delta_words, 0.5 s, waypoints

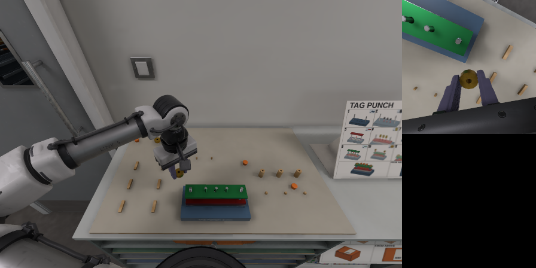R -69 440 309, 0 100 -1, -81 -1 -59, 28. Base. Head 0 42. Camera 1454, 0 67 74, 100 0 0

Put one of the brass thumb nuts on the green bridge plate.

R right 36 up 9 near 43 ccw 29 close 28 B500500500 E500500
